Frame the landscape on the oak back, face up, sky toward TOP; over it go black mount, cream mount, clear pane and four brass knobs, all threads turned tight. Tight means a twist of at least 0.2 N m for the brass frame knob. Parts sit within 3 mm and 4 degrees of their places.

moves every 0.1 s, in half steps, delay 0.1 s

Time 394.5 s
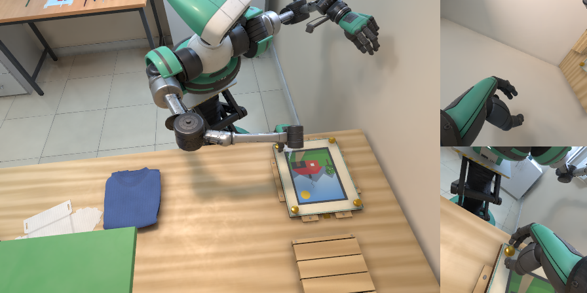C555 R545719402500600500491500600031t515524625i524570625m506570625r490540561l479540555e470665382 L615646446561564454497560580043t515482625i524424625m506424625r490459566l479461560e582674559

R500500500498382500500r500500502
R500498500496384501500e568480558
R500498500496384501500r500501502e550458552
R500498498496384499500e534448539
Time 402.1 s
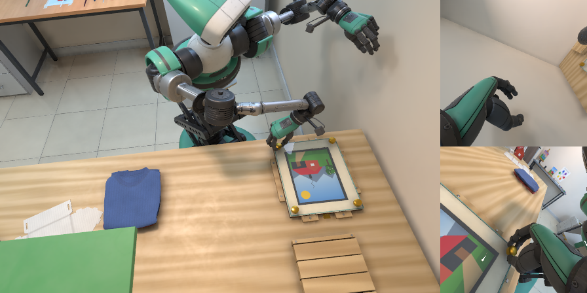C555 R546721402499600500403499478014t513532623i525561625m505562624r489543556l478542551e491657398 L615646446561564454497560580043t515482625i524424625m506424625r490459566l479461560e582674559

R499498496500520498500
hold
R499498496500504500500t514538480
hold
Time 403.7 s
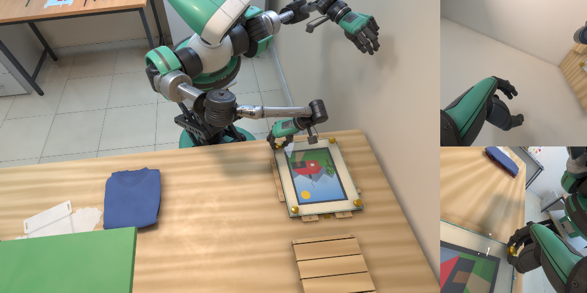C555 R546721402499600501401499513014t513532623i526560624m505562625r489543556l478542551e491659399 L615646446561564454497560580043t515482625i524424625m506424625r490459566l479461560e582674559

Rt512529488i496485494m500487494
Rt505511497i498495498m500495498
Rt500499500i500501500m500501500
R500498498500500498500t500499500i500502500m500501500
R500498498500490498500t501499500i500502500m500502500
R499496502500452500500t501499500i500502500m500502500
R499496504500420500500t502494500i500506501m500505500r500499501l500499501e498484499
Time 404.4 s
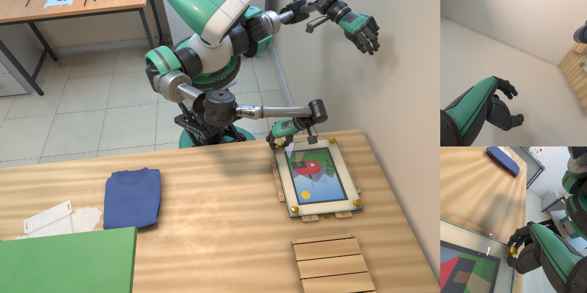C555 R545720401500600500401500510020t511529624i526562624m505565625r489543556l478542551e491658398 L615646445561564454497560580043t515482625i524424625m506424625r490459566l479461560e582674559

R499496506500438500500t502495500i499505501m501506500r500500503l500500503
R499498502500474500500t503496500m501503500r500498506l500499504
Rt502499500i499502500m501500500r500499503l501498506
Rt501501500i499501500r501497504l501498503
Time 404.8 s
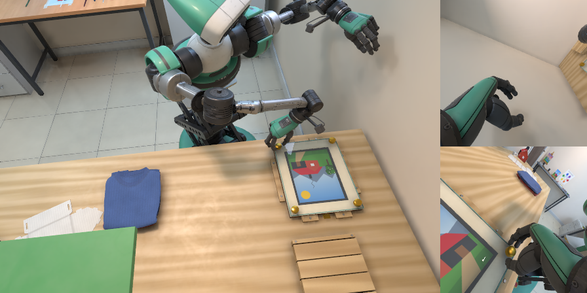C555 R545720402500600500404500471030t514524624i525568625m505570625r490542559l478542554e490656398 L615646446561564454497560580043t515482625i524424625m506424625r490459566l479461560e582674559

Rt500503500i499497500m501498500r500499505l501498504
R500498500500502500500t500509500i499491500m501493500r500499505
Rt500511500i500489500m500489500
R501500498500502500500t500510500i500495500m500490500
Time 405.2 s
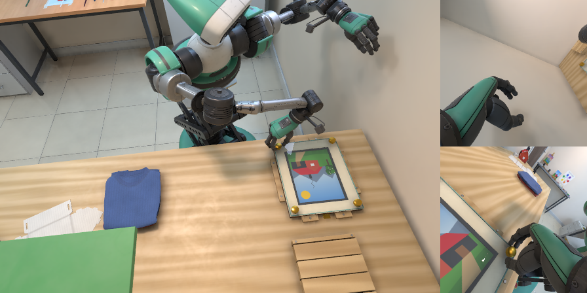C555 R545720402500600500404500471025t515527624i524565625m506567625r490540565l478539559e490656398 L615646446561564454497560580043t515482625i524424625m506424625r490459566l479461560e582674559

Rt501506498i499496498m500497498
R501502498500502500500t503523491i497489495m499490494r500501498l500501498
Rt505536482i497482492m499483490r500500497l501500497
R501500498498502500500t506539480i497480492m499481490l501501497
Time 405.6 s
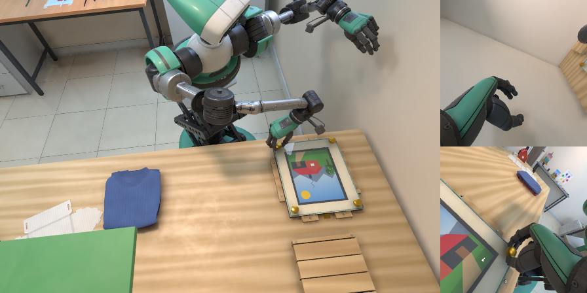C555 R545720401500600501404500473018t514530624i524561625m506564625r490540566l478539559e490656398 L615646446561564454497560580043t515482625i524424625m506424625r490459566l479461560e582674559

R499500496498510500500t506539480i497480492m499480490r500500497l501501497
R499498496500548498500t506539480m499479490r500500497
R497498497500580498500t507540479l500500498e501514498
R497498497500564500500r500500497l500500498
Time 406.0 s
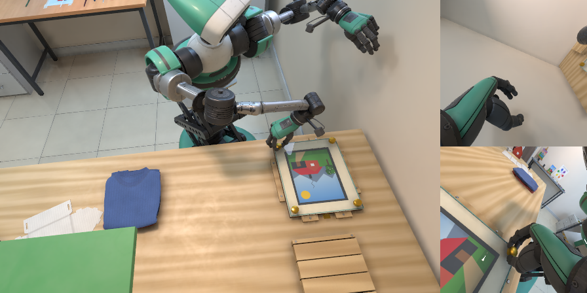C555 R546720401500600500401500486014t512532624i525558624m506564625r490540562l479540555e491657398 L615646446561564454497560580043t515482625i524424625m506424625r490459566l479461560e582674559

R500498498500528500500t512539480i495486494l500500498
Rt515537482i496488495r500501497l500501498
Rt516535483i496489495l500501498
R499498502500502500500t516534484m494479490r500501498
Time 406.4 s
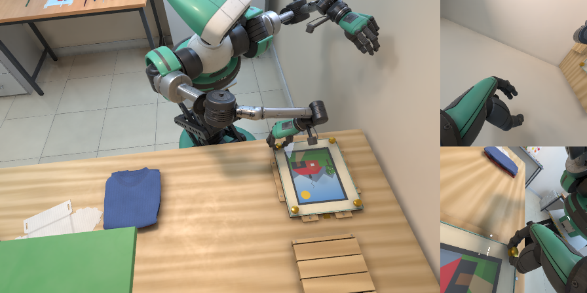C555 R545721401499600500401499515013t507532623i524556624m511565625r490540559l479540553e491659398 L615646445561564454497560580043t515482625i524424625m506424625r490459566l479461560e582674559

R499498502500516500500t517533484i497489495r500501498l500501499
R499498502500528498500t517533485i498490496
R498498500500522498500t518534484i498488495m501481491r500501499
R499498502502510500500t518535483i497487495m503480491r500502499
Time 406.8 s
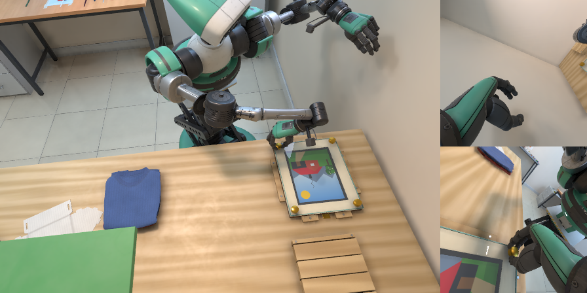C555 R545721401499600500403499524013t508533623i523557624m502564625r490541556l478542551e491659398 L615646445561564454497560580043t515482625i524424625m506424625r490459566l479461560e582674559

hold
R498498500
R498498500500504500500t518534484i496486494m499479490
R498498500500516500500
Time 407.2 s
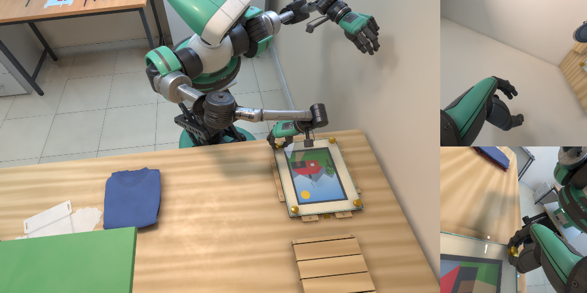C555 R545721401499600501404499527014t509533623i524557625m506565625r490543556l478542551e491660398 L615646446561564454497560580043t515482625i524424625m506424625r490459566l479461560e582674559

R496498501500526500500t519533484i497487494m499480490e491514488
R498498500500520498500t509529486i498489495
Rt493517491i498486494m502482492
Rt493515493
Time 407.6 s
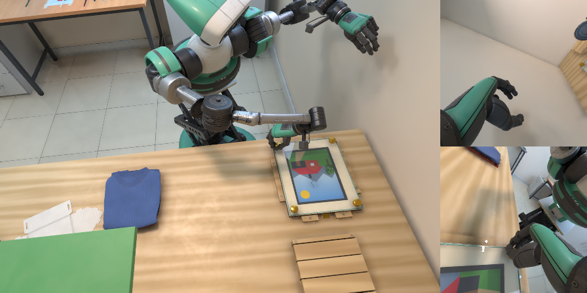C555 R544721401499600501408499538000t527550617i523556624m503561624r490543556l478542551e489662396 L615646445561564454497560580043t515482625i524424625m506424625r490459566l479461560e582675559

R506498499500502500500
Ri498484494
R506498499t496512494i498485494m499483493
Rt494503499i499492497m500490496r499499502l501499501
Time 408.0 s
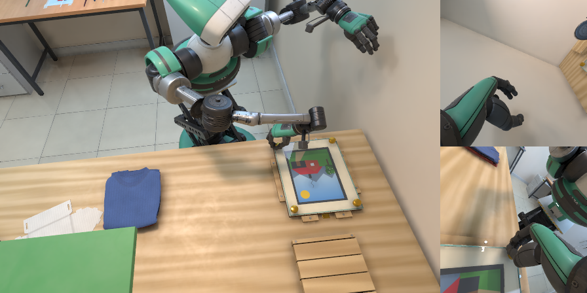C555 R544720401499600501408499539000t526550618i524557625m506561625r490543556l478542551e489662396 L615646446561564454497560580043t515482625i524424625m506424625r490459566l479461560e582674559

R506498499500498498500t491486504i499505500m501502499r500498506l500499503
Rt489473506i500514501m501510500r500499506l501497506
R508500498500498498500t488470506i500514501m501511500r500498508l501498507
R505500503500496500500t487471504m500510500
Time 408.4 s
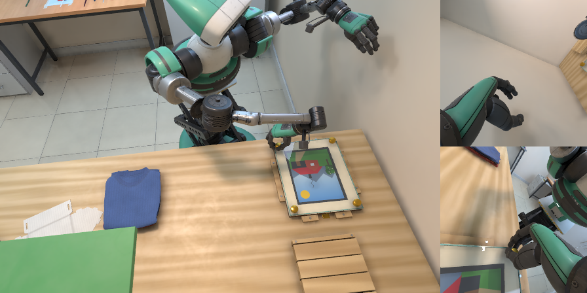C555 R545720400500600500408500539016t522536623i524565625m506567625r490542561l479540556e489661396 L615646445561564454497560580043t515482625i524424625m506424625r490459566l479461560e582674559

R500500502t494487501m500504500l500500502
R498498500500496500500t499498500l500500501
Rt502504500m500499500
R500500500500498500500m500499500
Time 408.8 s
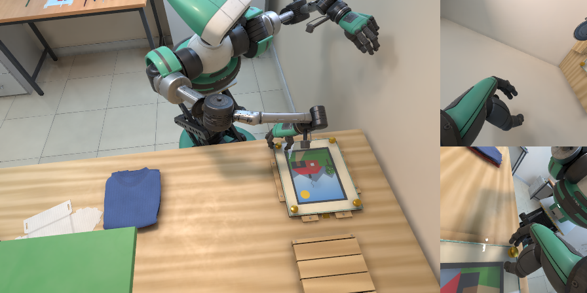C555 R545720401500600501407499536040t513518625i524572626m506574625r490540566l479539559e490661396 L615646446561564454497560580043t515482625i524424625m506424625r490459566l479461560e582674559

R500500500500490500500m500499500
R501498504500456500500e510476514
R502496508500424500500
R502496508500440500500
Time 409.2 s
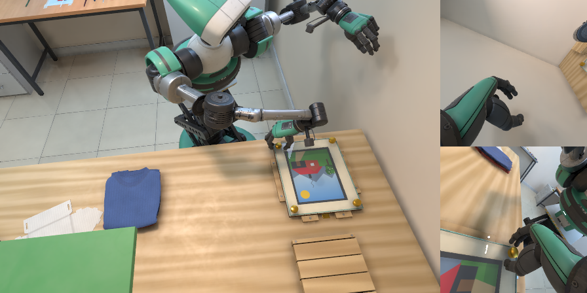C555 R545720401500600501401500516036t515521625i524572626m506573625r490540566l479539559e490660397 L615646445561564454497560580043t515482625i524424625m506424625r490459566l479461560e582674559

hold
hold
hold
Rt500503500i500495500m500497500
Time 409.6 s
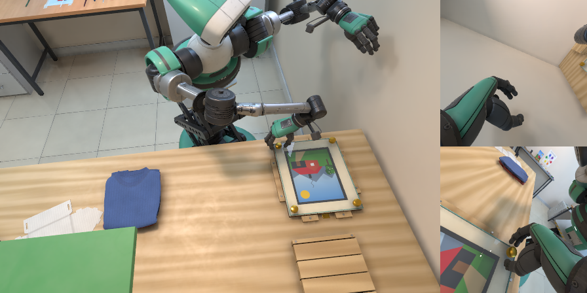C555 R545720402500600501400500497036t515521625i524572626m506573625r490540566l479539559e491657399 L615646445561564454497560580043t515482625i524424625m506424625r490459566l479461560e582674559

R500498500t500509500i500490500m500492500
R500500498500502500500t500512500i500486500m500488500
Rt500512500i500493499m500488500
R500500498500502500500t500502500i500494499m500500499
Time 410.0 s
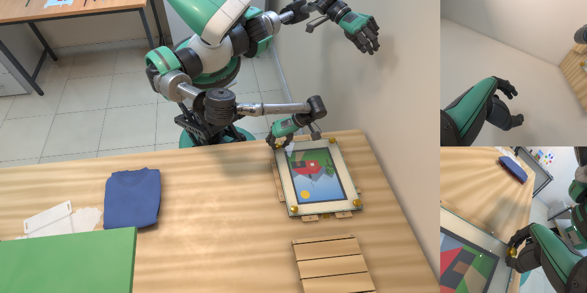C555 R545720402500600501400500498022t515528625i524563626m506566625r490540566l479539559e491657399 L615646446561564454497560580043t515482625i524424625m506424625r490459566l479461560e582674559

R500500498t502515495i498492497m500493496r500500499l500500499
R501502496500502500500t504531486i497485494m499485492r500500497l501500497
R499502496498504500500t504535484i497484493m499482492
R499500496t504529488i498487495m499484494r500500497
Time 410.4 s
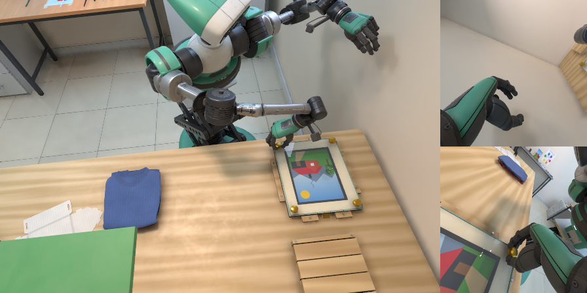C555 R546720401499600501400499499016t515531624i523558625m506565625r490540564l479539558e491657399 L615646446561564454497560580043t515482625i524424625m506424625r490459566l479461560e582674559

R498500499500510500500t504530487i498487495m499483493r500500497l501500497
R499498504501544498500t500529486i498490496m499480491
R498498507500578498500t498527485i498490494m499479489r500500497
R500498508500562500500t499526485i497488494m500482491r500501497l500500498e488522486
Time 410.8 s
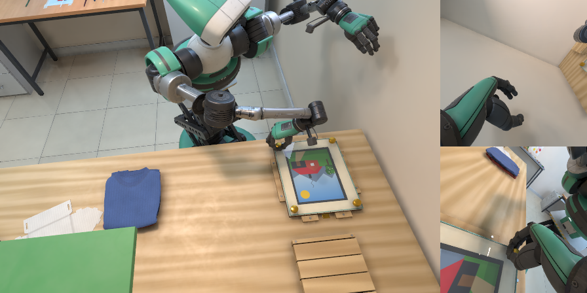C555 R545721400500600500402500521000t521543620i523553623m505563625r490540561l479539555e491658398 L615646445561564454497560580043t515482625i524424625m506424625r490459566l479461560e582674559

R506498509502526500500i496484494m501480491
Rt500521489i496484494m503482492r500501498l500501498
Rt500519490r500501498
Rt499517492m498483492l500501499
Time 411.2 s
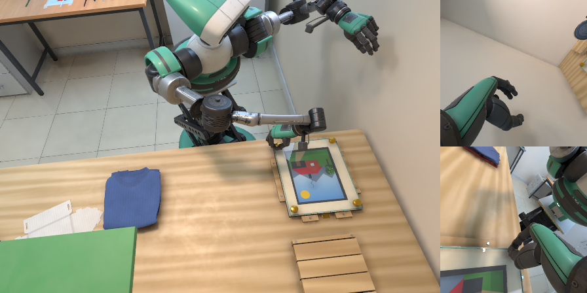C555 R544721400499600500408499539000t521548619i518555625m508561625r490541558l479540553e489661396 L615646445561564454497560580043t515482625i524424625m506424625r490459566l479461560e582674559

Rt497507497i503490496m498489495r500500501l500500501
R509498510501498498500t495488503i504504499m499501499l500501504
Rt494475505i502514500m500509500r500499506l500499504
R508500508501498498500t493473505i502516500m499510500
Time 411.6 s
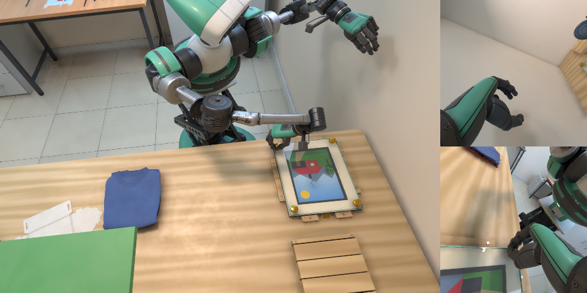C555 R544720400499600500408499539000t522546619i522557624m507564625r490541559l479540554e489661396 L615646445561564454497560580043t515482625i524424625m506424625r490459566l479461560e582674559

R506500507500496500500t492473504m499509500l501498503
Rt496487501i502506501r500500502
R500498500500498500500t499498500m500501500r500500502l500500502
R500498500500498500500t501503500m500499500r500500502
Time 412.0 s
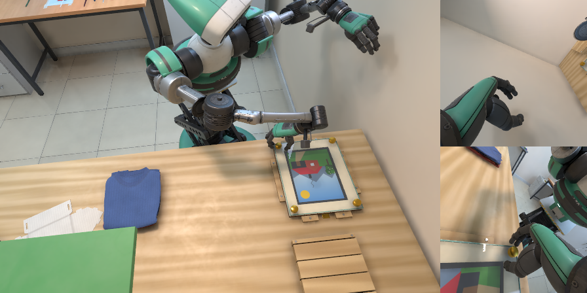C555 R545720401499600500407499537041t514517625i524572625m506574625r490540564l479538558e490661396 L615646446561564454497560580043t515482625i524424625m506424625r490459566l479461560e582674559

R500498500500496500500t501504500l500500501
R500498502500490500500r500500502l500500501
R501498504500458500500e507482511
R502496508500424500500
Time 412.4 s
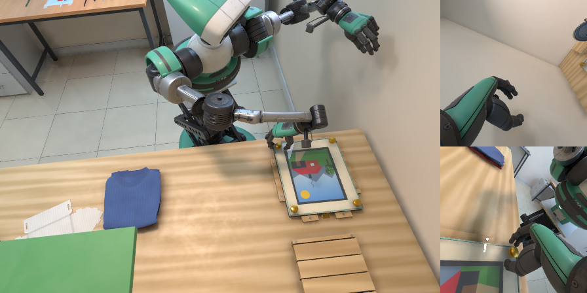C555 R545720401499600500405499531037t515521625i524573626m506573625r491540566l479539559e490661397 L615646446561564454497560580043t515482625i524424625m506424625r490459566l479461560e582674559

R499496506500400500500
R497498505500392500500e489484490
R496500501502390501500e475500475
R498500500502396501500e472500472
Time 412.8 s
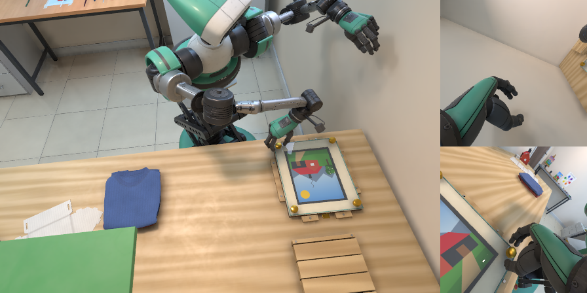C555 R545720402500600500409500460037t515521625i524573626m506573625r491540566l478539559e490656397 L615646446561564454497560580043t515482625i524424625m506424625r490459566l479461560e582674559

R500500500500434500500
R500498502498474500500
R500500500500496500500
hold
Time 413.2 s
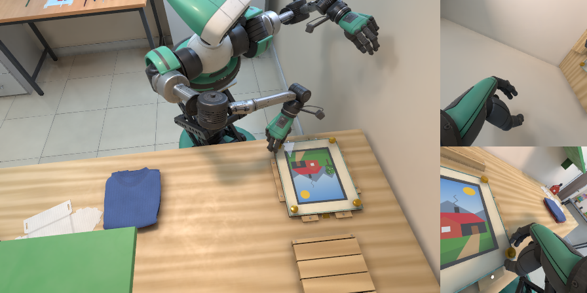C555 R545720402499600500432499427037t515521625i524573626m506573625r490540566l478539559e486655394 L615646446561564454497560580043t515482625i524424625m506424625r490459566l479461560e582674559

hold
R500500500500502500500t500503500i500496500m500498501
Rt500509500i500491500m500492501
R500500500500502500500t500512500i500487500m500488500
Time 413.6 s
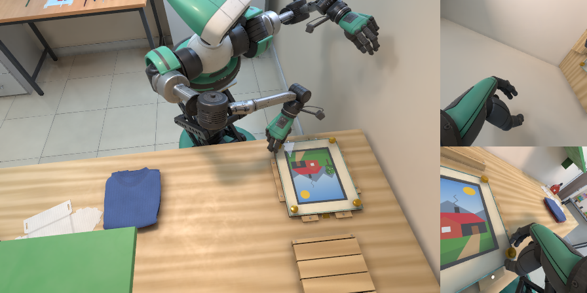C555 R545720402500600500431500427034t515522625i524571626m506572626r491540566l478539559e486655394 L615646446561564454497560580043t515482625i524424625m506424625r490459566l479461560e582674559

R500500500500502500500t500512500i500488500m500487500
R500502500t500499499i500493499m500494499
R500502498500502500500t501510497i499495498m500496498r500500499
R500502498500504500500t503526491i497489496m499489494r500500497l501501498e500510498
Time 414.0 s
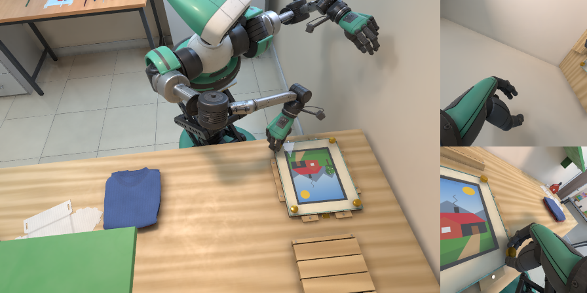C555 R545720402499600500430500428019t515526625i525560626m506562626r491540566l478539559e486655394 L615646446561564454497560580043t515482625i524424625m506424625r490459566l479461560e582674559

R502502500t505540482i496484493m499484491e500514498
Rt506545477i496481491m499481489r500500497l501501497e500514498
R500502498500502500500i496480491m499480490r500500497
Rt507543478m498479489l500500498
